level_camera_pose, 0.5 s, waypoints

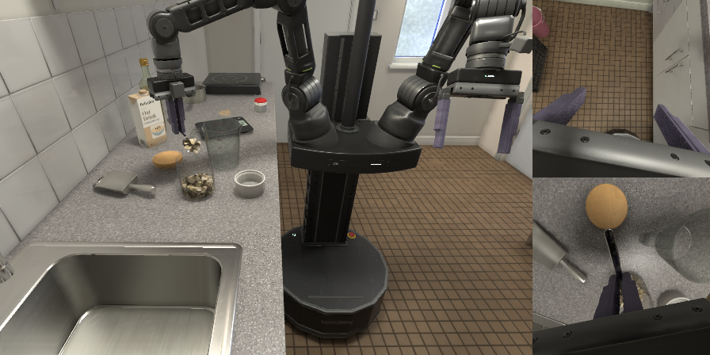R -249 332 791, -1 100 1, 79 0 61, 8. L 415 262 543, -8 91 -41, -98 0 18, 110. Camera 506, 0 53 85, 100 0 0
R438583448499600501579500561008 L604566386492591459402500518110

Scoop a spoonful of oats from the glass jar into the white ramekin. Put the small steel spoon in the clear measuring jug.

R438582448499600501579500561000 L604565386493591460402500518110
